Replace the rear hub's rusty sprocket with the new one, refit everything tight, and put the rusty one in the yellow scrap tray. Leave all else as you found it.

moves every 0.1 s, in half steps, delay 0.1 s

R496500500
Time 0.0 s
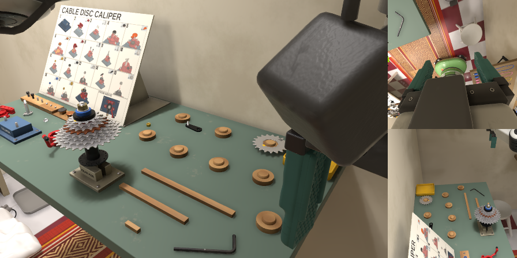C529 R524543280500600500570500429094e453499323

B502501500
B506505500
B511509500
B516514500
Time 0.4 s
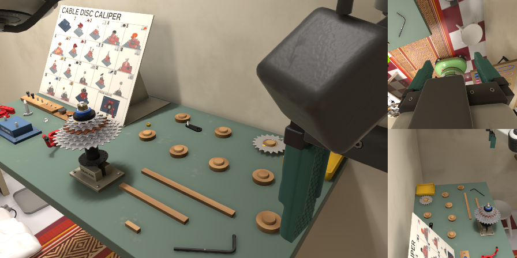C529 R524542281500600500570500429094e453499325

B521518500
B526521500
B530524500
B533527500
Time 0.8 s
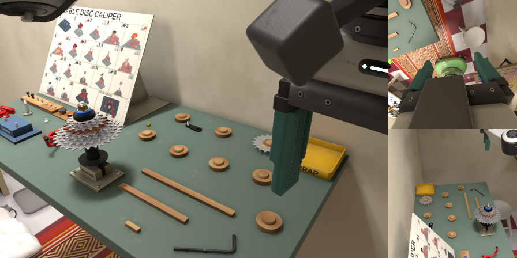C529 R526542295500600500570500429094e454499336

B534529500
B535529500
B536530500
B535532501
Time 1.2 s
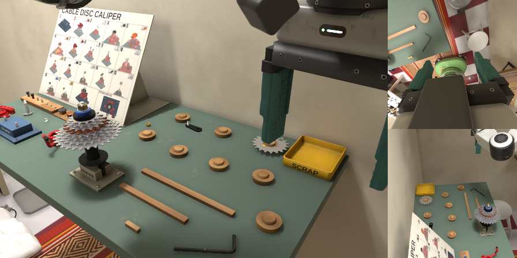C529 R527541314500600500570500429094e457499355

B534529500
R502502496 B531524500
B527521500
B524519500
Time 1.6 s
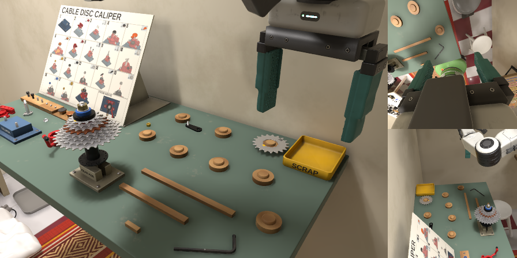C529 R529542333500600500570500429094e460499374

B519515500
B514511500
B508506500
hold
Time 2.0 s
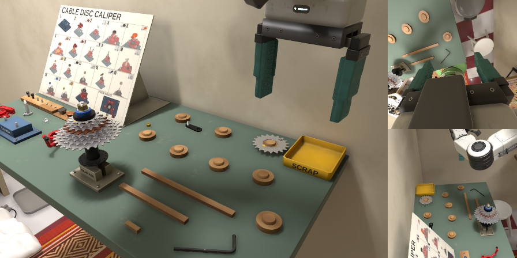C529 R530542342500600500570500429094e461499385

hold
hold
hold
R484502506500512500460e485480511
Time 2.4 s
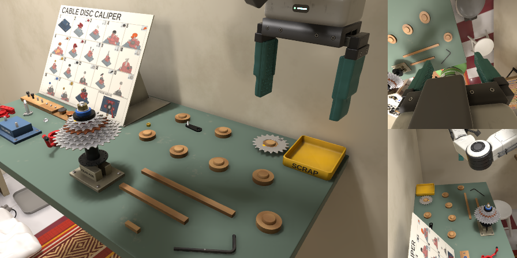C529 R530542343500600500570500429094e461499385

R468500515500526500460e465462522
R443498528500540500460e437462526
R424498536500552500460
R408496544500558500467
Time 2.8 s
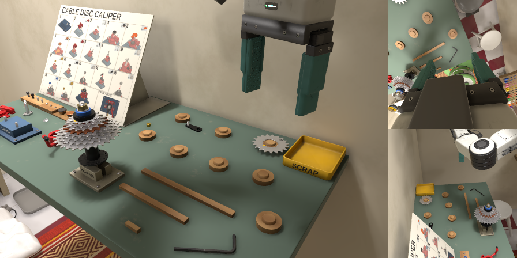C529 R522542347500600500554500416078e455494389

R400492547499560502500
R398490548499558502500e377472505
R398490548499558502500e372470496
R398488548500560500500e370468485
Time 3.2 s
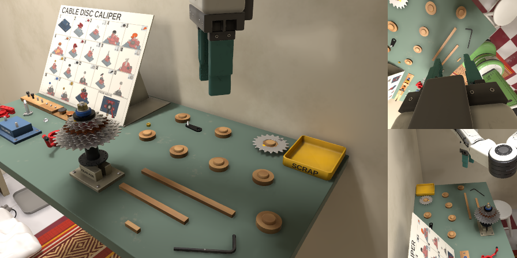C529 R502540357500600500514500401049e430490391

R398488548500560500500e370468474
R398488548499560502500
R397486550499560502500
R397486550500558500500e379484441
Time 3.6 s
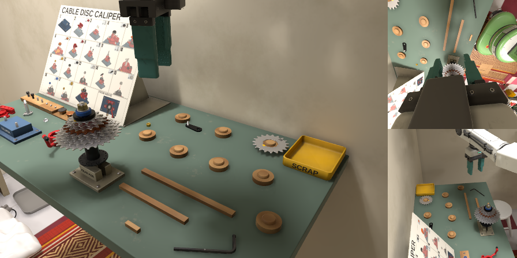C529 R483538365500600500477500403049e403484386

R398486548500558500500e386478435
R400490547502560501500e398462434
R405492547501560503500e412460435
R419498538499560502500e435478443
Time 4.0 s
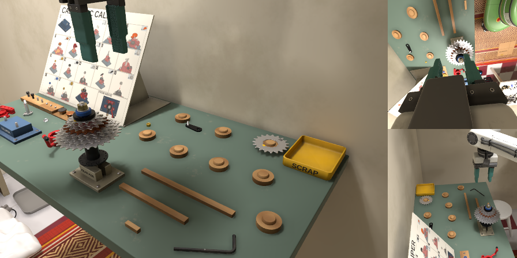C529 R461534376500600500439500421049e379479373

R440504529500558500500e452486454
R462512519500548500500
R476514510500536500500
R490512504500520500500
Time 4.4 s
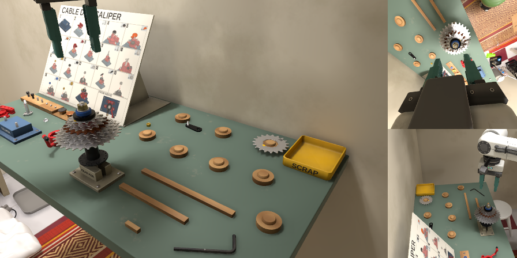C529 R448535382500600500412499453049e368476363

hold
hold
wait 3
R502504501
hold
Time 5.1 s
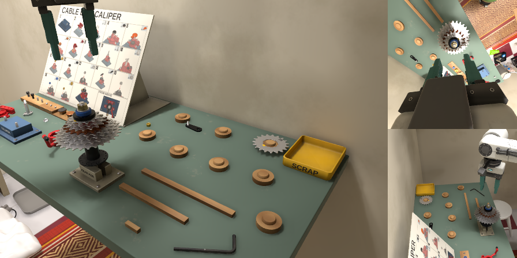C529 R447536383500600500409500458049e367477362

hold
hold
R497512497500520500476
R494522493500542500500
R494536493500568500500
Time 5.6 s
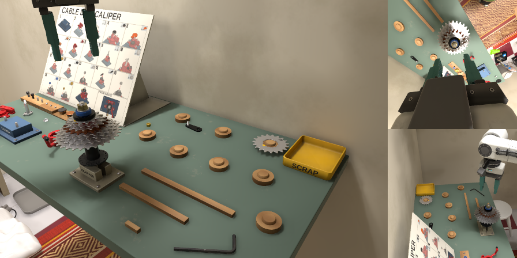C529 R447537383500600500407500463049e367477362

R494546493500588500500e496504494
R495558496500598500500e497504497
R494562498500596500500
R497560497500580500500
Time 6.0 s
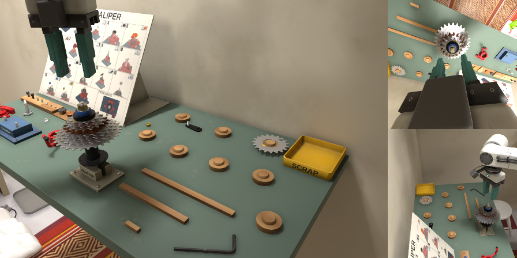C529 R446546382499600500402499520034e366479361

R499552497500558500500
R501544498500532500500
R500538500500512500474
R500524500
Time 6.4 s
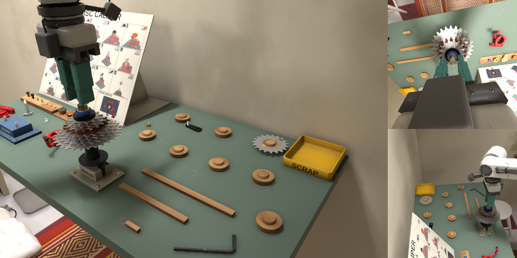C529 R445557381499600500420499559025e367482361

hold
R500502500
hold
hold
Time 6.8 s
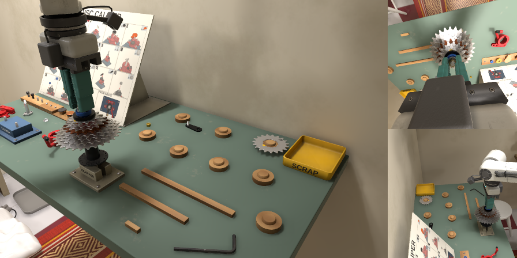C529 R445560381499600500420499560016e367484361

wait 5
R497500501
hold
hold
R497500501500494500500
R499500502500486500500
R499500502500478500500
R497500501500472500500
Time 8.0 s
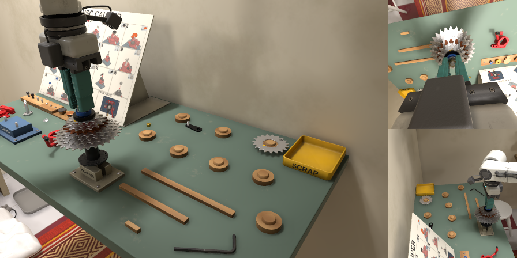C529 R445560381500600500418500557016e367485361

R497500501500458500500
R497500501502440501500
R497500501502412501500
R497500501500390500500
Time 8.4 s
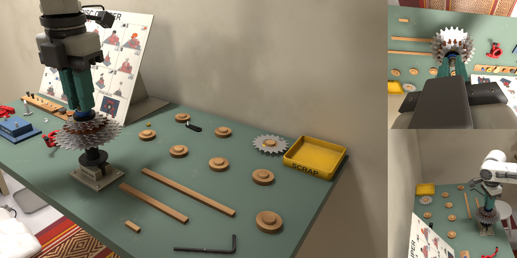C529 R445560381500600500405500531016e367487360

R497500501500380500500
R497500501500378500500
R497500501502376501500
R497500501502376501500
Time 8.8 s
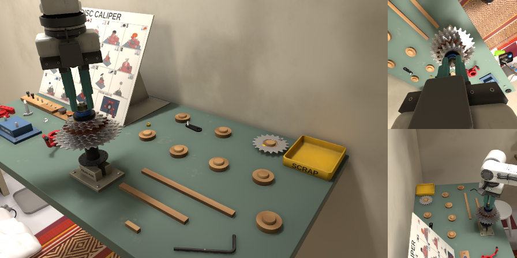C529 R445560381500600500411500454016e367496356

R497500501500378500500
R497500501500378500500
R496500500500378500500
R496500500500378500500
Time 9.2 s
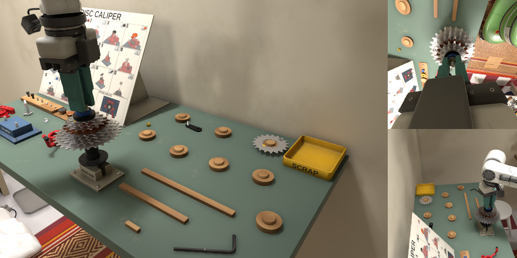C529 R445560381500600500479500402016e368507351

R496500500500378500500
R496500500499378502500
R496500500499378502500
R496500500500380500500
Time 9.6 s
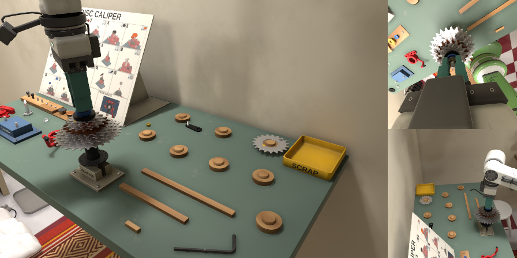C529 R445559381500600500560500420016e373519346

R496500500500384500500e521536481
R496500498500386500500e509512493
R496500498500388500500e503500499
R498502499500390500500e499498502
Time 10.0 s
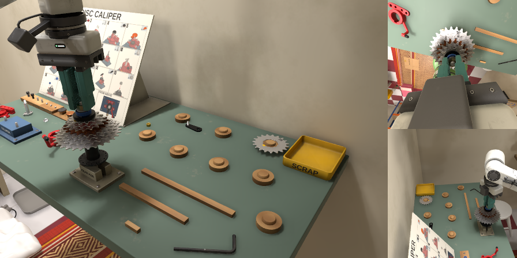C529 R445559382500600500598500481016e377527342

R498502499500390500500e496494505
R498500499500390500500e500500500
R498500499500390500500e503504497
R498500499500390500500e500500500
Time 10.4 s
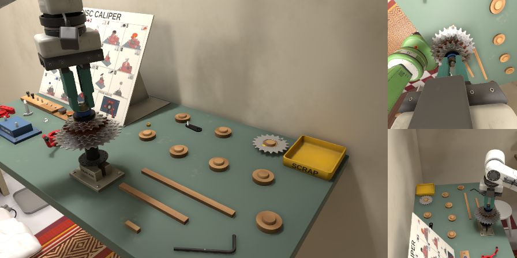C529 R445559381500600500577500564016e377527342

R498500499500402500510e497496503
R498500499500436500509e493490506
R497502501500482500500e484474513
R497502501500538500500e473452523
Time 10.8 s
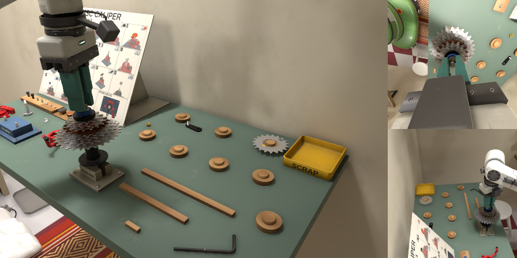C529 R445559381500600500522500598016e377527342

R500502500500582500500
R501500498500606500500
R501500498500614500500e476440527
R500502500500618500500
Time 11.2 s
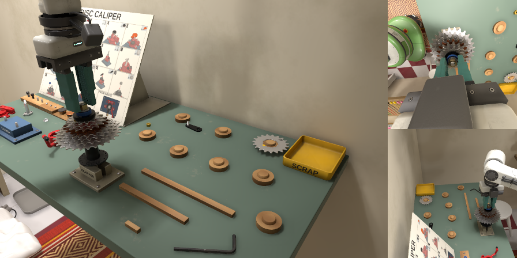C529 R445559382500600501563500577025e372517346

R500502500498620499500
R500502500498620499500
R500502500500620500500e489440526
R501502498500622500500
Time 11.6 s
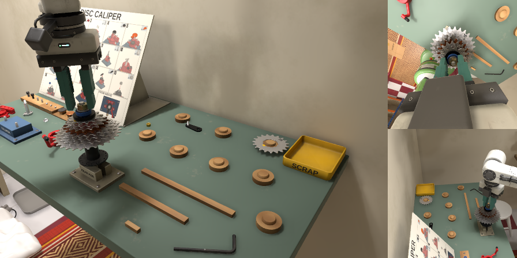C529 R445559382500600500600500503025e368506351

R501502498500622500500
R500502500500618500500e496466514
R500502500500616500500
R500500500500616500500
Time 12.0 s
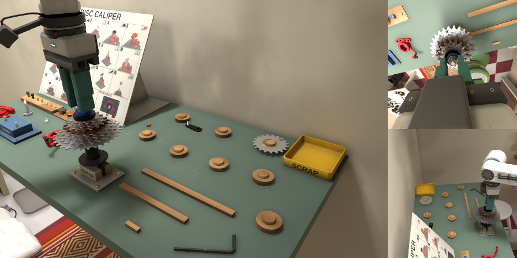C529 R445559381500600500567500426025e367496356

R498500499500618500500
R500502500500620500500
R500502500500620500500
R500502500500620500500
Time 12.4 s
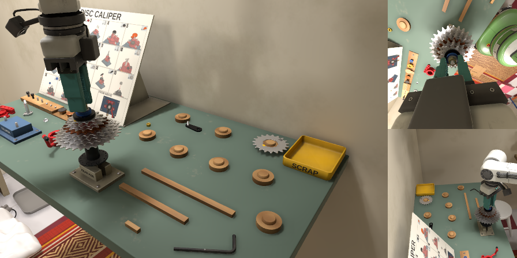C529 R445559381500600500489500401025e367488359

R500502500500622500500e506454518
R500502500500622500500
R500502500500620500500
R500502500500620500500
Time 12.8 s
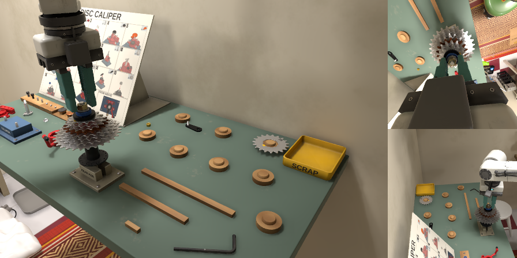C529 R445559381500600500417500444025e368479363

R500502500500620500500
R500500500500620500500e508462512
R500502500500620500475
R500502500500590500500
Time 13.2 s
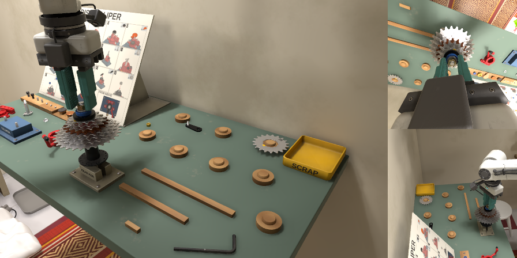C529 R445559382500600500404500526025e370472365

R500502500500548500500e496498498
R501502498500518500500
R497502501500504500500
hold
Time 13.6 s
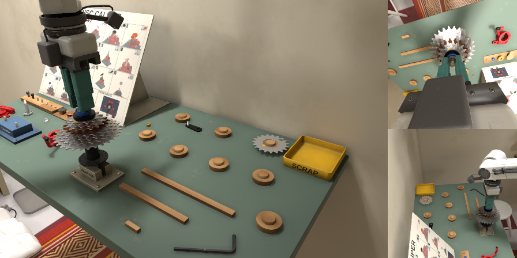C529 R445559381500600500424500565016e370470366

hold
hold
hold
R498502499500450500500
R498502499500402500500
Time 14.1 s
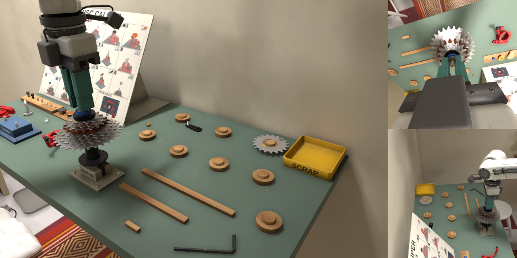C529 R445559381500600500422500563016e370470366

R498502499500380500500
R498502499500378500500
R498502499500378500500
R498502499500378500500
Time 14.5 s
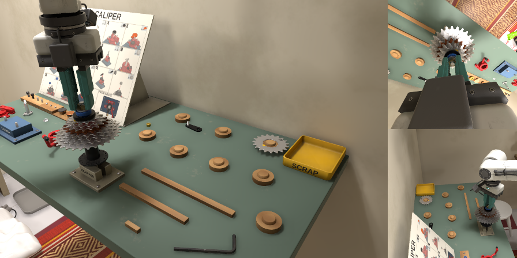C529 R445559381500600500401500484016e368477363

R498502499500380500500
R498502499500380500500e495534485
R498502499500380500500
R498502499500378500500
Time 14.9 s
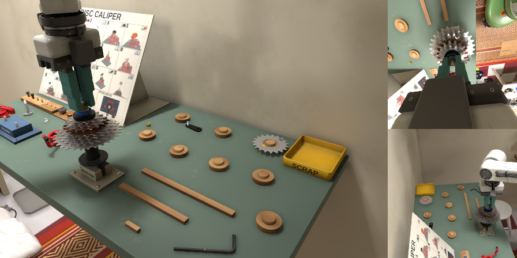C529 R445559381500600500448500415016e367485360

R498502499500378500500
R498502499500380500500
R498502499500380500500e501540483
R498502499500378500500
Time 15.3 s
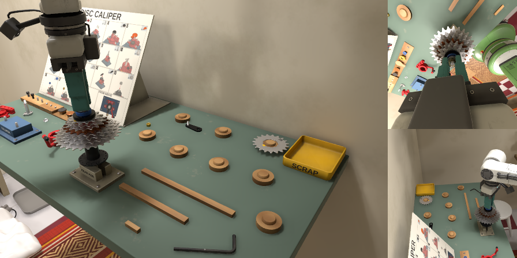C529 R445559381500600500531500405016e367495356

R498502499500378500500
R498502499500380500500
R498502499500380500500
R498502499500378500500
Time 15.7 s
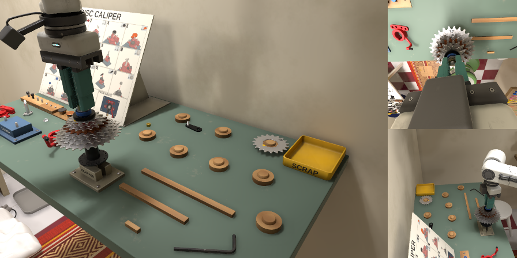C529 R445559381500600500593500462016e368505352

R498502499500378500500e516552476
R498502499500380500500
R498502499500380500500
R497502501500380500500
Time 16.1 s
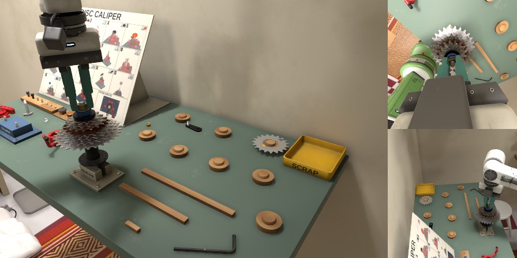C529 R445559381500600500589500546016e372516347

R498502499500384500500e530554474
R498502499500390500510e517530485
R498502499500420500509e501502498
R498502499500460500500e490484509
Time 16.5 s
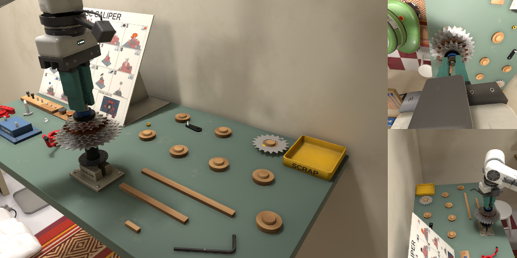C529 R445559381500600500529500596016e377527342

R497502501500518500500e474458520
R497502501500568500500
R498500499500598500500e471440527
R501502498500612500500
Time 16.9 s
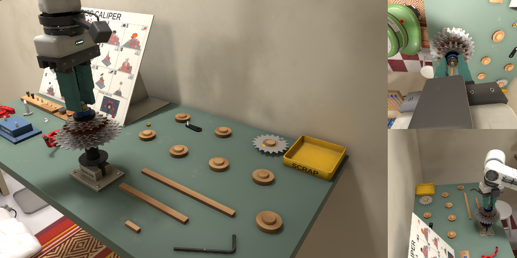C529 R445559382500600500540500592025e373520345

R500502500500618500500
R502502501500620500500e482438527
R500502500500620500500
R500502500500620500500
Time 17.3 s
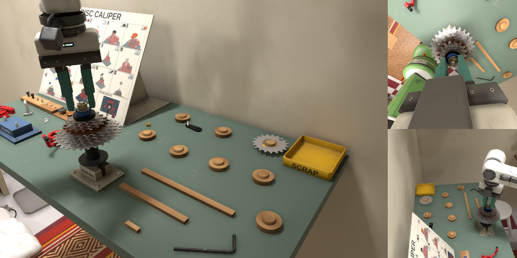C529 R445559381499600500598500522025e369508351

R501502498498620499500
R501500498498622499500
R500500500500620500500
R500502500500618500500
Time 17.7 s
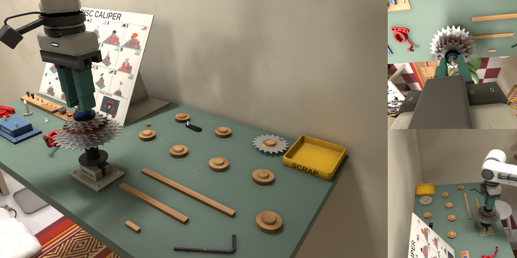C529 R445559381500600500586500449025e367498355

R500502500500616500500
R500502500500618500500
R500502500500620500500
R500502500500620500500
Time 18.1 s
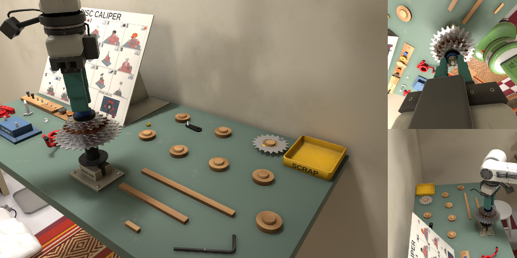C529 R445559381500600500508500400025e367489359

R500502500500620500500
R501502498500620500500
R500502500500620500500
R500500500500620500500
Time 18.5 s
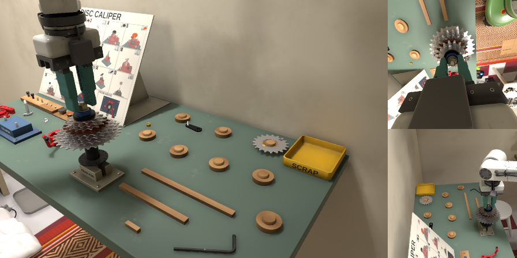C529 R445559381500600500430500429025e368481362

R500500500500620500500
R500502500500622500500
R500502500500620500500
R500502500500618500500e510460513
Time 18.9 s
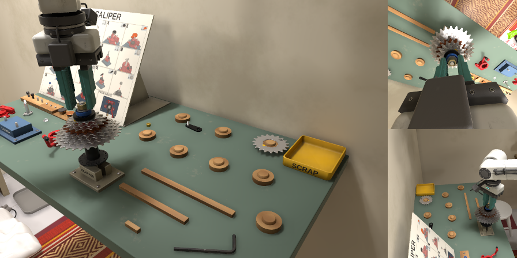C529 R445559381500600501400500497025e369474364

R498502499499604502475e504482506
R500502500499566502500
R501502498498530499500
hold
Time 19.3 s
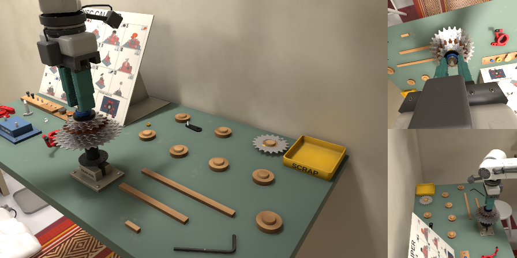C529 R445559381499600500421499562025e370470366

hold
hold
hold
hold
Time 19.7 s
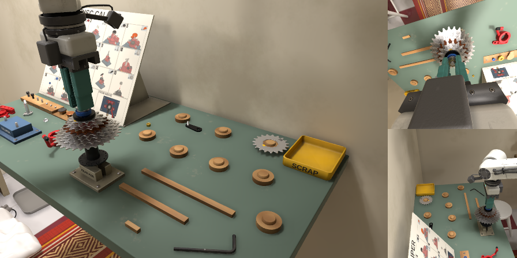C529 R445559381500600500424500565016e370470366

R499502502502452501500
R499502502502404501500
R499502502500380500500
R499502502500380500500
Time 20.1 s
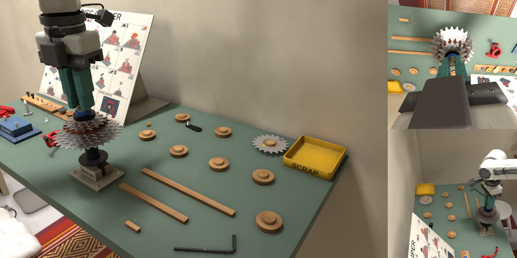C529 R445559381500600500404500527016e369473365

R497502501500380500500e494526489
R497502501502378501500
R497502501502378501500
R497502501500378500500
